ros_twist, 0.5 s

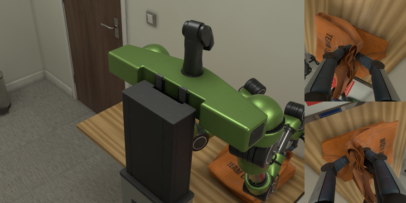R 545 -144 966, -28 6 -96, -93 21 29, 2, tips 0 -11 145, 12 9 148, -12 9 148. L 559 68 972, -29 -6 -96, 94 20 -29, 1, tips 0 1 144, 12 -14 151, -12 -21 145. Base. Camera -716 -625 2109, 56 60 -58, 73 -68 0

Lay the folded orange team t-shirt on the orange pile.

right_twist: {linear: {x: 0.045, y: -0.003, z: -0.065}, angular: {x: 0.06, y: 0.25, z: 0.00}}
right_gripper: {position: 0.000}
right_thumb: {thumb_x: 0.000, thumb_y: 0.000, thumb_z: 0.000}
right_index: {index_x: 0.000, index_y: 0.000, index_z: 0.000}
right_middle: {middle_x: 0.000, middle_y: 0.000, middle_z: 0.000}
left_twist: {linear: {x: 0.046, y: -0.003, z: -0.068}, angular: {x: -0.06, y: 0.23, z: -0.01}}
left_gripper: {position: 0.000}
left_thumb: {thumb_x: 0.000, thumb_y: 0.000, thumb_z: 0.000}
left_index: {index_x: 0.000, index_y: 0.000, index_z: 0.000}
left_middle: {middle_x: 0.000, middle_y: 0.000, middle_z: 0.000}
cmd_vel: {linear: {x: 0.000, y: 0.000}, angular: {z: 0.000}}
